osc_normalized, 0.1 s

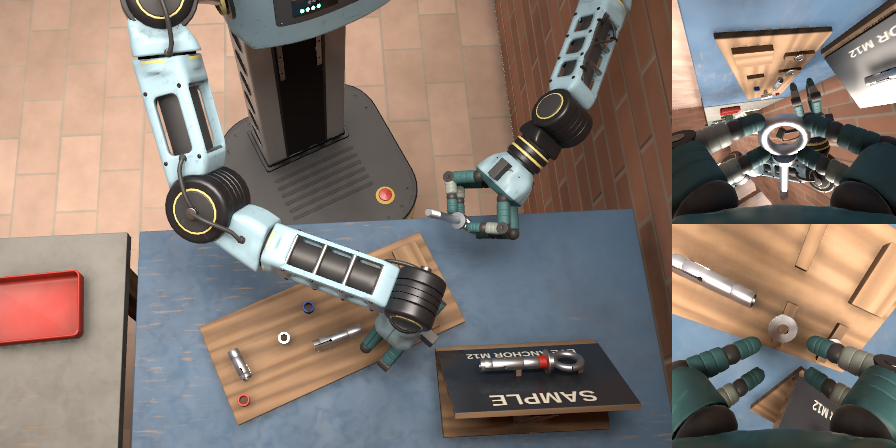R 540 -103 49, -1 0 -100, -35 94 0, 40, tips 19 -28 112, 19 28 113, -19 28 112, -19 -28 113. L 451 39 133, 26 -86 -44, 96 17 24, 32, tips 19 25 109, 19 -24 110, -19 -21 109, -19 21 109. Base. Camera 708 -297 1228, -30 15 -94, 44 90 0

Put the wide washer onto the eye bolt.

[0.003, 0.001, -0.028, 0.003, -0.008, 0.000, 0.28, 0.000, 0.000, 0.000, 0.000, 0.000, 0.000, 0.000, 0.000, 0.000, 0.000, 0.000, 0.000, 0.000, 0.000, 0.000, 0.000, 0.000, 0.000, 0.69, 0.000, 0.000, 0.000, 0.000, 0.000, 0.000, 0.000, 0.000, 0.000, 0.000, 0.000, 0.000, 0.000, 0.000, 0.000]
